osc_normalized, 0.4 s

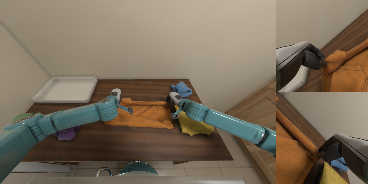R 498 -203 853, 29 6 -95, 94 16 30, 0, tips 15 43 123, 21 54 125, 3 50 123. L 486 115 895, 29 4 -96, -95 -9 -29, 0, tips 16 -43 123, 21 -57 125, 4 -52 124. Base. Head 0 49. Camera 149 0 1354, 66 0 -75, 0 -100 0

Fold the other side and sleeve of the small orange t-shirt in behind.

[-0.080, 0.002, -0.061, 0.038, -0.179, 0.142, 1.00, 0.000, 0.000, 0.000, 0.000, 0.000, 0.000, 0.000, 0.000, 0.000, -0.177, -0.001, -0.168, 0.012, -0.120, 0.142, 1.00, 0.000, 0.000, 0.000, 0.000, 0.000, 0.000, 0.000, 0.000, 0.000, 0.000, 0.000, 0.000, 0.000, 0.000]
